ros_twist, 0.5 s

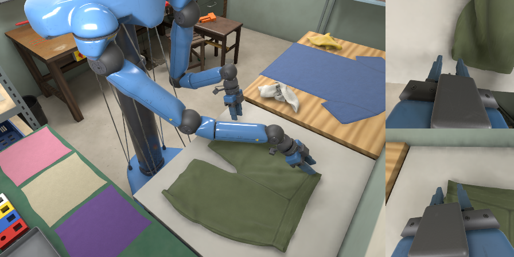R 763 104 212, 72 27 -64, 30 -95 -6, 36. L 369 211 197, 34 -10 -93, -4 -100 9, 36. Base. Camera 755 -623 1047, -43 54 -72, 80 60 -3

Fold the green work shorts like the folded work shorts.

right_twist: {linear: {x: 0.045, y: 0.019, z: -0.027}, angular: {x: 0.08, y: -0.05, z: 0.11}}
right_gripper: {position: 0.044}
left_twist: {linear: {x: 0.042, y: -0.026, z: -0.018}, angular: {x: 0.12, y: 0.00, z: 0.02}}
left_gripper: {position: 0.039}
cmd_vel: {linear: {x: 0.000, y: 0.000}, angular: {z: 0.000}}
